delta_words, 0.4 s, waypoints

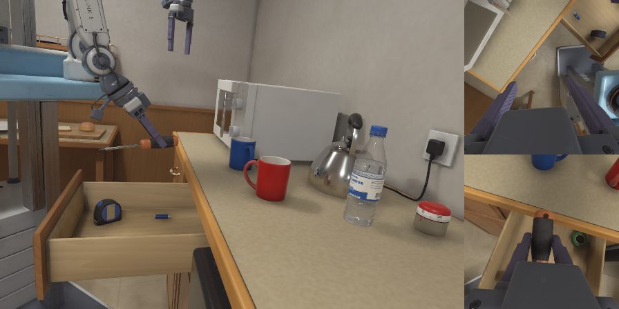R -177 186 792, 55 78 30, 47 0 -88, 33. L -198 -80 1112, 0 100 0, -49 0 -87, 80. Camera 447, 3 25 97, 99 -11 0

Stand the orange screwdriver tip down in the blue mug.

R right 91 up 117 away 52 tipaway 10 tipright 18 close 32 L right 0
